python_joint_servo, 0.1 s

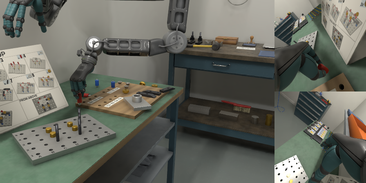R joints 47 7 -38 89 12 -93 37, 635 -47 371, 0 0 -100, 100 0 0, 96, tips 15 -12 123, 21 106 124, 4 106 125, -13 107 122. L joints 5 5 -62 94 -26 -74 62, 347 -84 68, 0 1 -100, -100 8 1, 7, tips 15 -30 124, 16 -60 126, 7 -44 64, -10 -42 56. Torso joints 552. Base. Camera 1303 565 471, -88 -35 -32, -38 93 1
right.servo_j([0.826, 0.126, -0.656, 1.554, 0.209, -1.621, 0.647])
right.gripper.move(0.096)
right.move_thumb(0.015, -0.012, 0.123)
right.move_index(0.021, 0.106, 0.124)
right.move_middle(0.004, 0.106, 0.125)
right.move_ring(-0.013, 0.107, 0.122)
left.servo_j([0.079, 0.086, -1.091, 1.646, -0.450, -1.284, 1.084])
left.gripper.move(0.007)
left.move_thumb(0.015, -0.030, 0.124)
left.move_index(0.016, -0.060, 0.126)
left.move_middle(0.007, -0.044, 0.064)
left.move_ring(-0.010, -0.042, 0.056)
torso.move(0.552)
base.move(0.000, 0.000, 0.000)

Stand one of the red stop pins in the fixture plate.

right.servo_j([0.827, 0.125, -0.656, 1.553, 0.209, -1.621, 0.647])
left.servo_j([0.156, 0.076, -1.017, 1.586, -0.363, -1.239, 1.016])
left.gripper.move(0.000)
left.move_thumb(0.016, -0.044, 0.121)
left.move_index(0.017, -0.046, 0.121)
left.move_middle(0.007, -0.044, 0.063)
